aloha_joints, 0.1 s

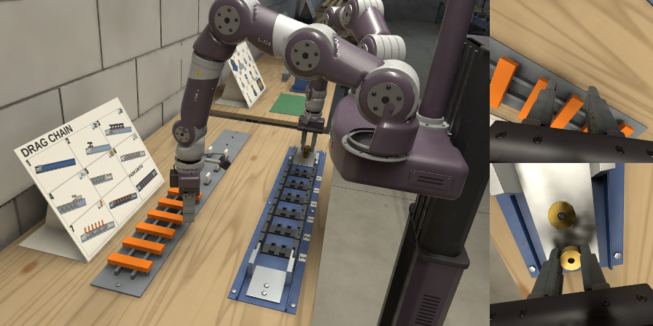R joints 63 57 34 77 -1 11 28, 235 -532 26, 0 -1 -100, 100 0 0, 27. L joints -7 70 -8 103 0 14 30, 465 136 81, 0 0 -100, -38 92 0, 42. Torso joints 860. Base. Camera 143 958 656, 20 -88 -44, -96 -25 7
[-0.127, 1.227, -0.135, 1.802, -0.002, 0.244, 0.521, 0.44, 1.099, 1.001, 0.598, 1.338, -0.022, 0.194, 0.491, 0.29, 0.860, 0.000, 0.000, 0.000]

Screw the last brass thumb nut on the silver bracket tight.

[-0.125, 1.228, -0.135, 1.801, 0.000, 0.244, 0.517, 0.44, 1.100, 0.996, 0.600, 1.345, 0.001, 0.190, 0.965, 0.01, 0.860, 0.000, 0.000, 0.000]
